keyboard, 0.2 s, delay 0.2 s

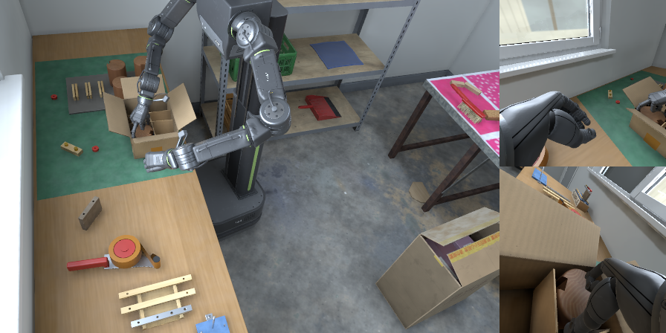R -301 1213 1181, 1 100 0, -37 0 -93, 58, tips 8 -4 104, 17 35 53, 3 99 104, -9 32 50, -18 32 45. L -192 1034 874, -10 82 57, 99 0 16, 7, tips 17 -29 105, 18 -49 105, 3 -49 105, -11 -50 102, -23 -57 92. Base. Camera 1336, 9 76 64, 99 -12 0

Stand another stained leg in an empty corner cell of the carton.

R> a2 r40 x2 thumb -1 -1 -1
